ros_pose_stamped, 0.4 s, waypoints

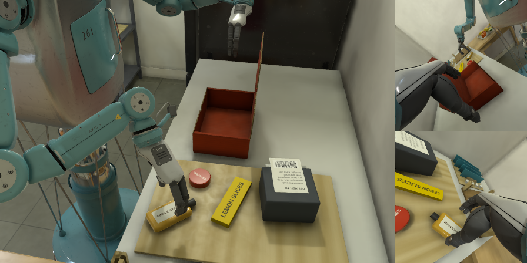R 390 -285 82, 0 0 -100, 69 -73 0, 77, tips 15 1 125, 21 93 126, 4 93 125. L 465 256 197, 0 -24 -97, 0 97 -24, 96, tips 15 12 123, 21 -106 124, 4 -106 125. Base. Camera 549 -770 675, -15 76 -63, 98 19 -1
right_pose: {position: {x: 0.3901, y: -0.2848, z: 0.0815}, orientation: {x: -0.929, y: -0.369, z: -0.002, w: 0.002}}
right_gripper: {position: 0.0766}
right_thumb: {thumb_x: 0.0150, thumb_y: 0.0012, thumb_z: 0.1247}
right_index: {index_x: 0.0209, index_y: 0.0927, index_z: 0.1256}
right_middle: {middle_x: 0.0041, middle_y: 0.0928, middle_z: 0.1254}
left_pose: {position: {x: 0.4647, y: 0.2563, z: 0.1971}, orientation: {x: -0.002, y: 0.993, z: -0.122, w: 0.002}}
left_gripper: {position: 0.0960}
left_thumb: {thumb_x: 0.0151, thumb_y: 0.0121, thumb_z: 0.1227}
left_index: {index_x: 0.0208, index_y: -0.1059, index_z: 0.1241}
left_middle: {middle_x: 0.0040, middle_y: -0.1061, middle_z: 0.1255}
base: {forward: 0.0000, left: 0.0000, turn_left: 0.000}

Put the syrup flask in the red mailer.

right_pose: {position: {x: 0.3869, y: -0.2899, z: 0.0279}, orientation: {x: -0.935, y: -0.356, z: 0.004, w: -0.002}}
right_gripper: {position: 0.0768}
right_thumb: {thumb_x: 0.0151, thumb_y: 0.0010, thumb_z: 0.1247}
right_index: {index_x: 0.0209, index_y: 0.0924, index_z: 0.1255}
right_middle: {middle_x: 0.0042, middle_y: 0.0926, middle_z: 0.1246}
left_pose: {position: {x: 0.4648, y: 0.2564, z: 0.1970}, orientation: {x: -0.002, y: 0.993, z: -0.122, w: 0.002}}
left_gripper: {position: 0.0955}
left_thumb: {thumb_x: 0.0151, thumb_y: 0.0118, thumb_z: 0.1233}
left_index: {index_x: 0.0208, index_y: -0.1057, index_z: 0.1239}
left_middle: {middle_x: 0.0041, middle_y: -0.1064, middle_z: 0.1254}
